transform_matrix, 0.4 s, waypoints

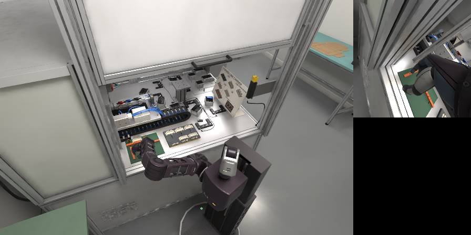R 289 -500 178, 1 0 -100, 33 -95 1, 23, tips 13 15 104, 12 64 105, 5 37 62, -8 34 55, -18 33 50. Base. Camera 551 264 1252, -44 -57 -69, -79 61 0
matrix: 0.945 0.327 0.010 0.289 0.327 -0.945 -0.002 -0.500 0.009 0.005 -1.000 0.178; gripper: 0.023; thumb: 0.013 0.015 0.104; index: 0.012 0.064 0.105; middle: 0.005 0.037 0.062; ring: -0.008 0.034 0.055; little: -0.018 0.033 0.050
base: 0.000 0.000 0.000

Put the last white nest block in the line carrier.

matrix: 0.945 0.327 0.010 0.289 0.327 -0.945 -0.003 -0.500 0.009 0.006 -1.000 0.143; index: 0.012 0.063 0.105; middle: 0.005 0.037 0.061; ring: -0.008 0.034 0.056; little: -0.017 0.033 0.049
